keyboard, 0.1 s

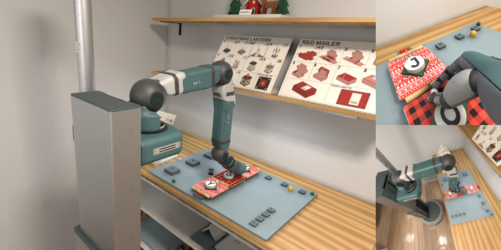R 272 648 1280, -4 72 69, 98 18 -12, 4, tips 14 34 125, 17 60 125, 6 45 62. Base. Camera 1582, 2 30 95, 100 -5 0

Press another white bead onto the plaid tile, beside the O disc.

> z5
